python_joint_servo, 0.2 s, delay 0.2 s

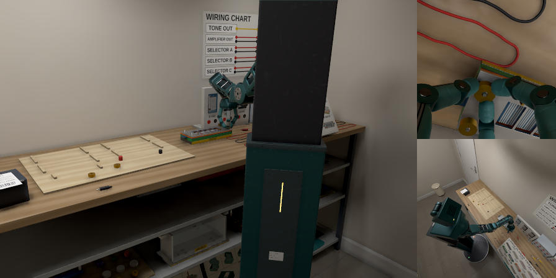R joints -36 38 64 -40 -97 -99, 530 237 57, 0 0 -100, -61 79 0, 17, tips 0 -18 152, 13 8 151, -15 8 151. Torso joints 743. Base. Camera -1162 89 503, 95 14 -29, 15 -99 2
arm.servo_j([-0.620, 0.661, 1.112, -0.700, -1.701, -1.730])
arm.gripper.move(0.017)
arm.move_thumb(0.000, -0.018, 0.152)
arm.move_index(0.013, 0.008, 0.151)
arm.move_middle(-0.015, 0.008, 0.151)
torso.move(0.743)
base.move(0.000, 0.000, 0.000)

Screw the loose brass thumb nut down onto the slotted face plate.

arm.servo_j([-0.594, 0.882, 0.674, -0.595, -1.950, -1.048])
arm.gripper.move(0.003)
arm.move_thumb(0.000, -0.010, 0.148)
arm.move_index(0.004, 0.002, 0.145)
arm.move_middle(-0.005, 0.003, 0.146)
base.move(0.000, 0.000, -0.001)
